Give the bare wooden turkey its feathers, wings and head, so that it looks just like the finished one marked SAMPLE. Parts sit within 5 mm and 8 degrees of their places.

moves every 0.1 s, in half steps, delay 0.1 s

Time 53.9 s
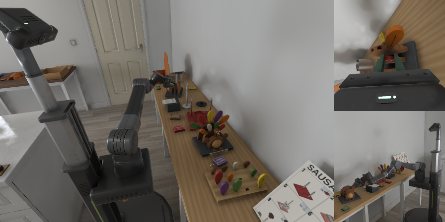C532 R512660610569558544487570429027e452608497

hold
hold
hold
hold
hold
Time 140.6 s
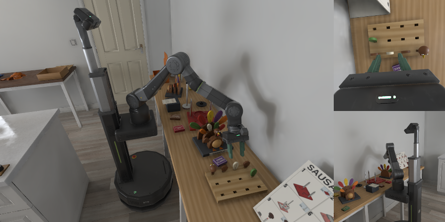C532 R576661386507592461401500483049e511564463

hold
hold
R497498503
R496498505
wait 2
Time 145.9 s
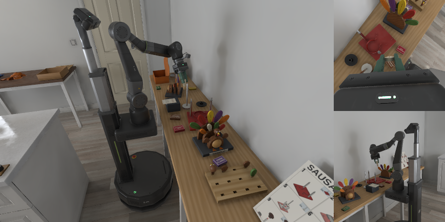C532 R524612516525589461437484424027e433526500

R469516625499486504500
R472520626501486504500
R476520627501484504500
R478522628499484504500
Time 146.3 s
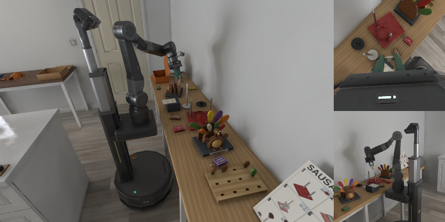C532 R517616543528588463447482417027e441526507

R481526627499486504500
R485528626499486504500
R489532626499484504500
R491534626499484502500
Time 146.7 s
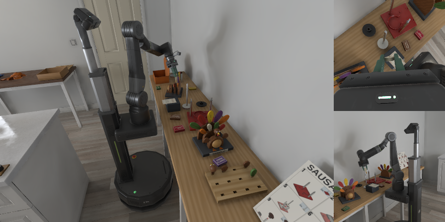C532 R514621567530588463456479413027e447527520

R493536627501486503500
R496538626501486504500
R498540625499484504500
R499540623499484502500
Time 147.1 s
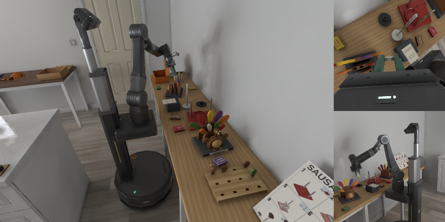C532 R512630597532588466468476408027e454535546

R501542623499484502500
R502544620499486502500
R506546608499486502500
R512548593499488502500
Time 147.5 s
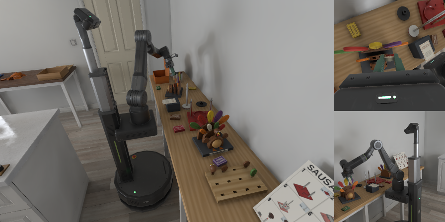C532 R513639623534588468478474406027e457547567

R515544565499492502500
R516536540502494501500
R511520517
hold
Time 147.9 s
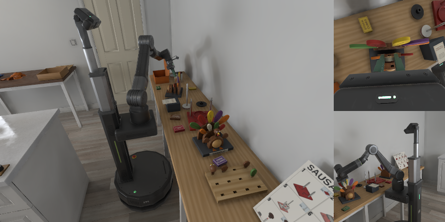C532 R516647633535589470483474405027e459554576

R500500500500500500500
hold
hold
hold
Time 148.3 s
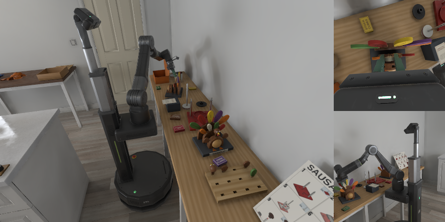C532 R516647633535589470483474405027e459555576

hold
R499498496
hold
R501498496
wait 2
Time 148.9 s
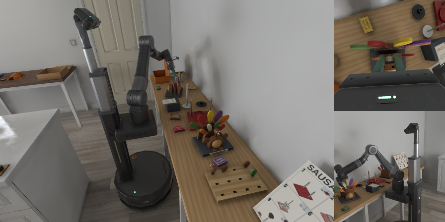C532 R516647633535589470483474405027e460555576

hold
R497502497
R498506495498500499500
R498508493
R498510495
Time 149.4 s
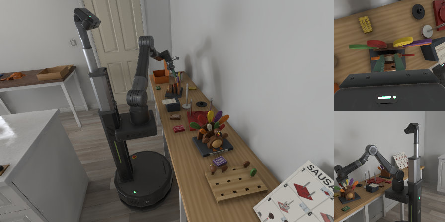C532 R516648632535588469483473405027e459555576

R499510496
R499508496
R499508496
R498508495
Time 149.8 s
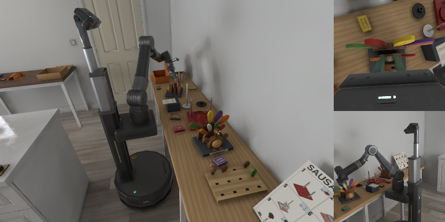C532 R516650632535588469483473405027e460556577

R498510495
R498510495
R499510496
R499508496
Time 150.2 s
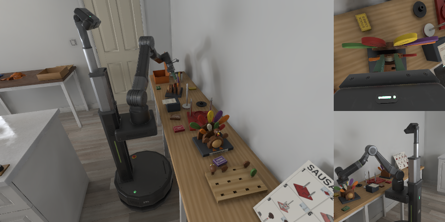C532 R515653631535588469483473405027e460556577

R499508496
R499508496
hold
hold
R501498498
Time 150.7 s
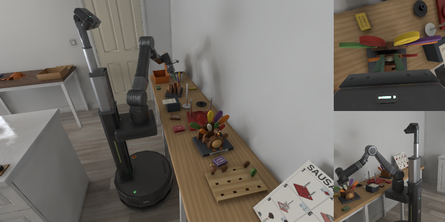C532 R515654631535588469483473405027e460556578

hold
hold
R499498497
R499498497500500500512
hold
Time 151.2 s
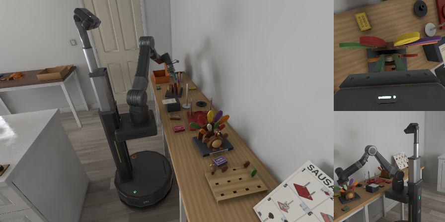C532 R516654631535588469483473405027e460556577

hold
hold
hold
R492484504
R483462511
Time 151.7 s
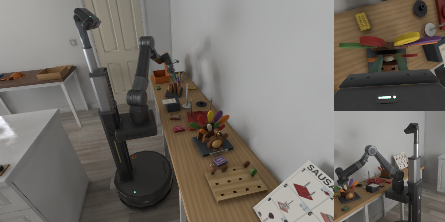C532 R515653631535588469483473405039e460556577

R478442509501502498500
R477432500501506498500
R485430482499508497500
R496436458499510497500
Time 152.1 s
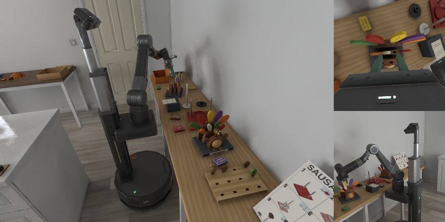C532 R511639631535588467479473406039e456551573

R508446431499512496500
R516456406499512496500
R524466390499514496500
R532472380499516496500
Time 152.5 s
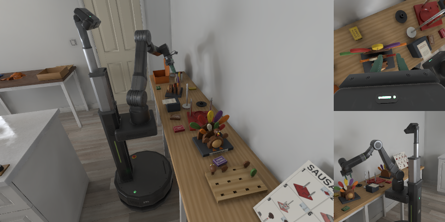C532 R514629613535587464469474408039e456541559

R535476377499516496500
R534478374500516494500
R534480374498514493500
R535480372498514495500
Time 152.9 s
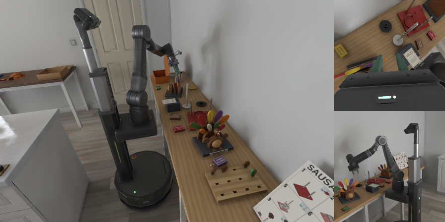C532 R522625585534585460458476413039e456533541

R538482375499516496500
R538484375500516494500
R540486374498514493500
R540488374498514493500
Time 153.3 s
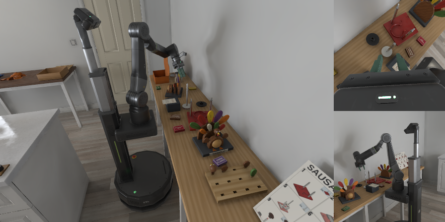C532 R530622558532584456447478418039e455529526

R542490375498516493500
R544492376498516495500
R546494376498516495500
R545496378500514494500
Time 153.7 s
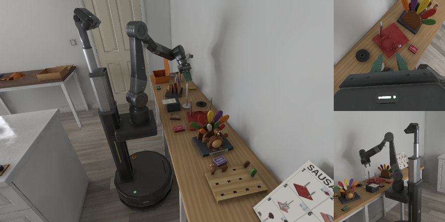C532 R538620534530583453438479424039e454528519

R547498379500514494500
R548500377498516493500
R550502378498516493500
R550504378498514493500
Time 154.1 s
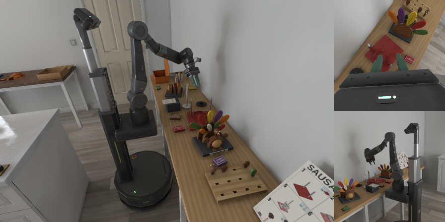C532 R548620507528582449429482432039e456527514

R549508379498514493500
R549510379498514493500
R547512379498514493500
R546514376498516493500
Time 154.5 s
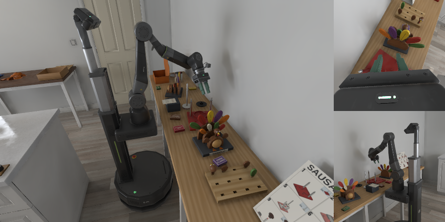C532 R560623477525580446420486441039e467529509

R545518378498516495500
R543520377498514495500
R542524377498514493500
R541528379498514493500
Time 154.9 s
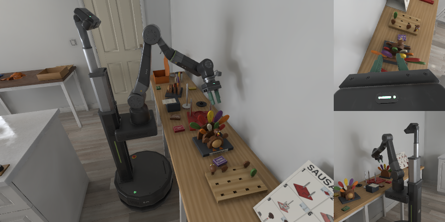C532 R569627450522579443413488451039e480534502

R538530380498514493500
R536532379498514493500
R535536379498516493500
R536538379498516493500
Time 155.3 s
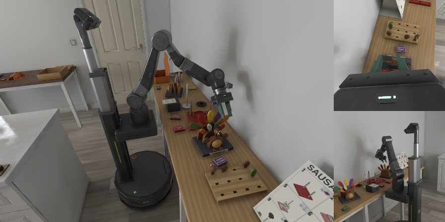C532 R577635424518578440408492462039e495542490

R534540380498514493500
R533542382498514495500
R533546384498514495500
R535554389498514493500
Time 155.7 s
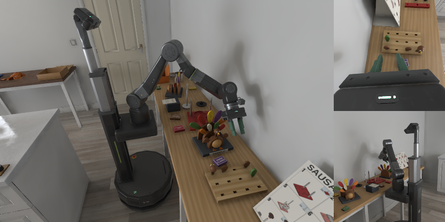C532 R584644398514577438404495472039e508555476

R534560399498514493500
R532564416498512493500
R526560439498510495500
R518550462499506497500
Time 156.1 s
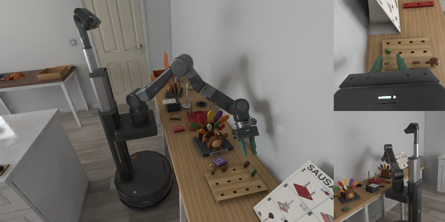C532 R591658379511576436402499482039e518571464

R511530481499504497500
R505512493
hold
hold
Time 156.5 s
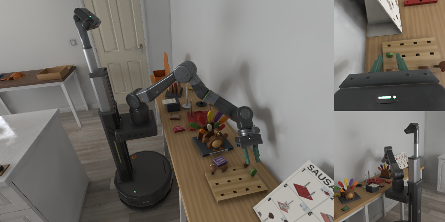C532 R592662376511576436401500484039e520576462

hold
hold
hold
R498496506
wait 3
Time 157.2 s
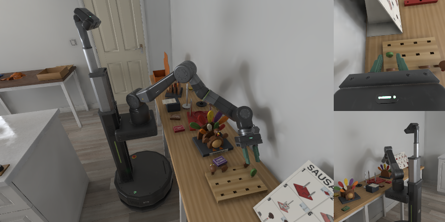C532 R592662377511576436401500484039e520575462

R498514493500498500500
R501530485
R501540479
R501538479
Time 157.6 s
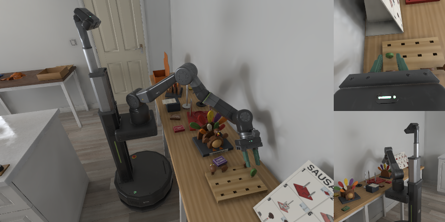C532 R593668374511576436402500483039e522580460

R500532483
R500522489
R499510496
hold
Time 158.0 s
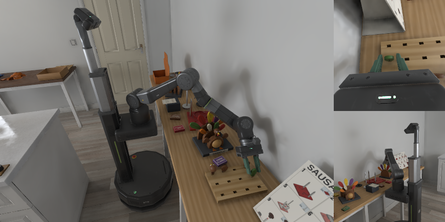C532 R593674371511576436401500483039e524584457

hold
R497498501
R497498501500500500461
hold
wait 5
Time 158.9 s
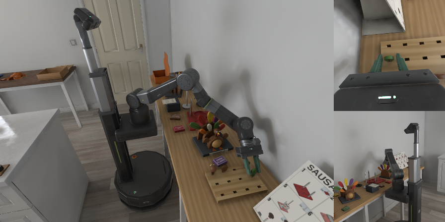C532 R593674371511576436402500483029e524584457

hold
R497494501
R497472501
R498448506
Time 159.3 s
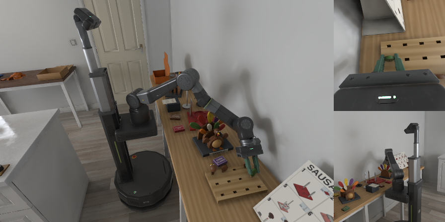C532 R593673371511576436402500483027e523584457

R493428519501496498500
R486418533501492498500
R478412556503488499500
R470414579503486499500
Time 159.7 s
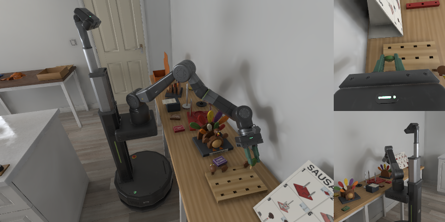C532 R591657376515576437402501479027e519574461

R465418594503484499500
R462424601503484497500
R461430605503484497500
R460432607503484497500
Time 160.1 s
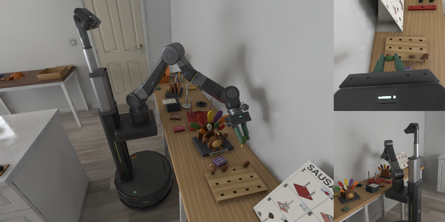C532 R583638399525577441406504465027e501549477

R459434609504484499500
R457436608504484499500
R457440610503484497500
R455444614503484497500
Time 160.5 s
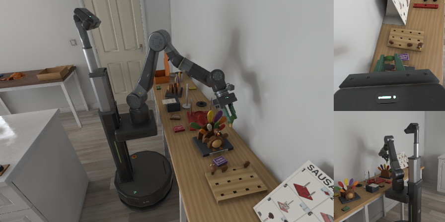C532 R574624423533578446411506454027e483536491

R455450616504484499500
R453454615504484499500
R450460616503484497500
R449466620503484497500
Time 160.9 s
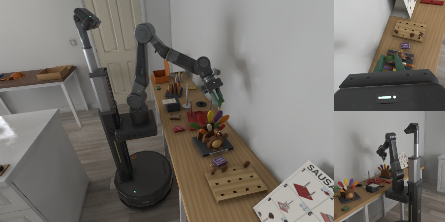C532 R566615445540578452417508445027e468530499

R449472620505484498500
R449476620504484499500
R446482621503484499500
R446488621503482497500
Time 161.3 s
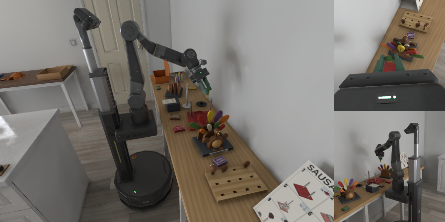C532 R554609471547578458424511436027e447526505

R446494621505482498500
R446500621504484499500
R450504624504484499500
R451508625505484498500
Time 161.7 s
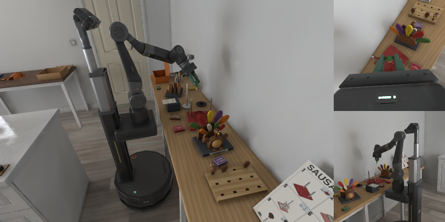C532 R541608501554577467434514426027e429526500

R454512624505482498500
R454516624504482499500
R457520627504484499500
R459524628504484499500
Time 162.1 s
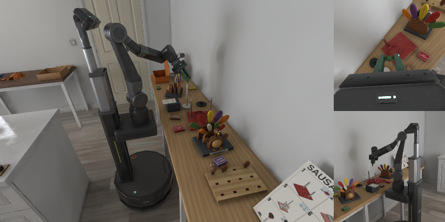C532 R531612528559577476444517419027e430527495

R462530626504482499500
R463532627503482497500
R464536625503484497500
R466538626504484499500
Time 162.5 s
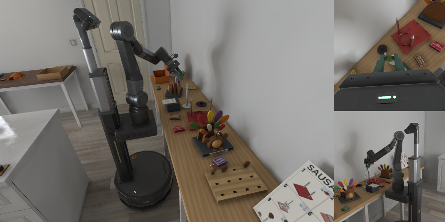C532 R522618555563576484455520413027e439526503

R468540627504482499500
R468542627504482499500
R469544625504484499500
R470544625503484497500
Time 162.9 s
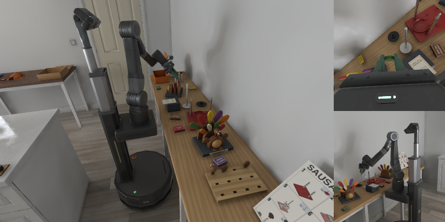C532 R515627582565575494466522409027e445527521

R472548626503482497500
R478552622505482498500
R488554610505484498500
R500556596503486499500
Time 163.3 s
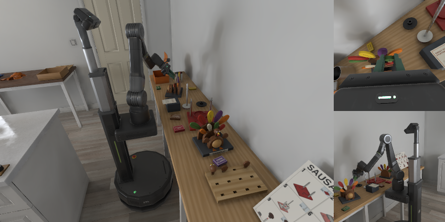C532 R511638608567574504478525406027e448533543

R512548568503490499500
R518538540
R513520517502498501500
hold
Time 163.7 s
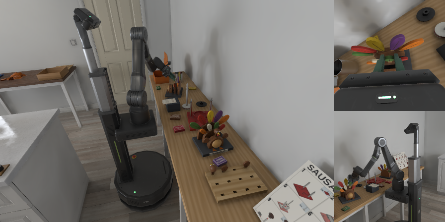C532 R513647618567574507482525405027e452538554

hold
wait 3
R501500498
R501500496
hold
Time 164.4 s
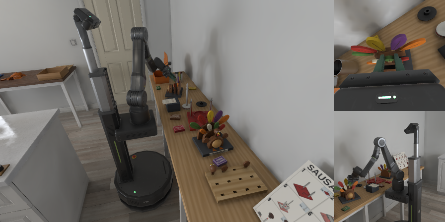C532 R513647618567574507482526405027e452538554

hold
hold
R501502498
R503506499498500499500
R502510501
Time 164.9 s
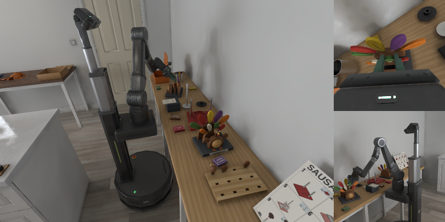C532 R514647618567574507482525405027e452538554

R500510500
R500510500
R500508500
R501508503500498500500
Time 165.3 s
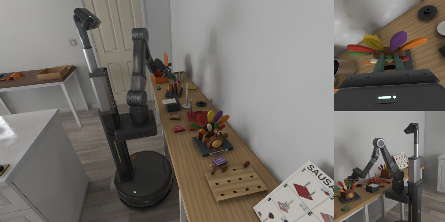C532 R514650619568573507482525405027e453540557

R501510503
R500510500
R500510500
R500510500
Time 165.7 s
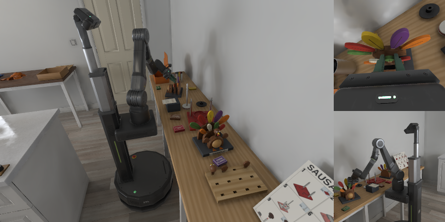C532 R514652619567573507483525405027e453541559

R500510500
R500510500
R500506500
R501502498
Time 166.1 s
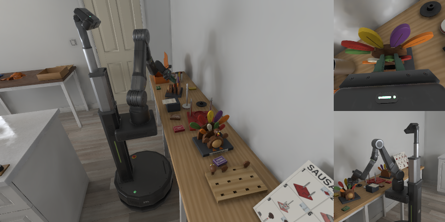C532 R514654620568573507483525405027e454542560

hold
hold
R501500498
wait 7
R501498498500500500512
hold
hold
hold
hold
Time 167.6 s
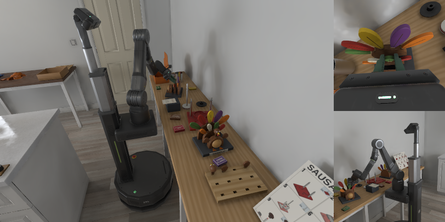C532 R514654620568573507483525405035e454542560

hold
hold
R486486497
R468468495
R464452483
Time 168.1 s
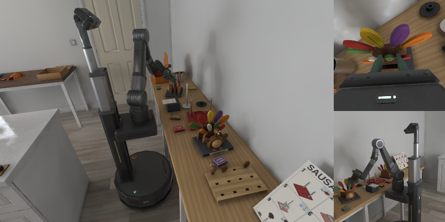C532 R512652620567573507483525405039e453541559

R473448469
R492446446497498501500
R515446422497496503500
R537448403497494501500
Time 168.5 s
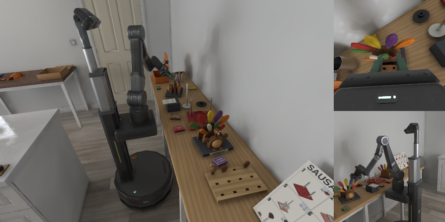C532 R509639608567574507485523404039e448533542

R548452394497494501500
R556456390495496502500
R560460390495496502500
R561462388497496501500
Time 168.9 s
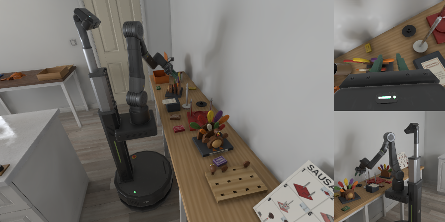C532 R520629585565576508489521403039e447527520

R559462387497496501500
R557466387496496501500
R557468387496496501500
R556470384496496501500
